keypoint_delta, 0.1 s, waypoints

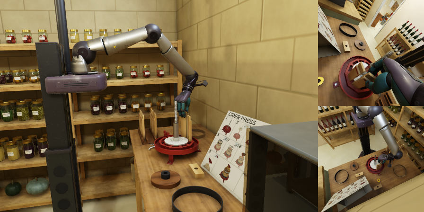R 133 308 1236, 0 100 -3, -62 -2 -79, 11, tips 15 32 124, 23 59 125, 7 58 126, -10 41 63, -21 39 57. Base. Camera 515, -1 20 98, 100 3 0

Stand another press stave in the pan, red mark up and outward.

R499505499493500493507500511t500503499i499500500m500498499r500500500l499500501 B500500500
